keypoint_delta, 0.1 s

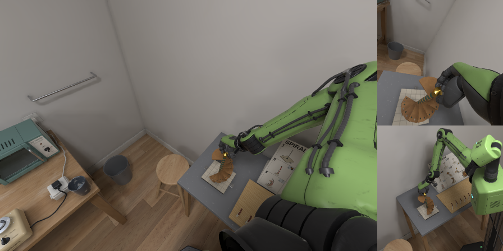R 180 617 412, 4 100 -2, -38 4 92, 14, tips 10 32 123, 25 62 125, 7 60 124, -11 43 56. Base. Head -29 46. Camera 859, 0 72 70, 100 0 0

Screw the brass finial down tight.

R498500499495501513506500488t515534484i495484494m498484492r500500500 B500500500
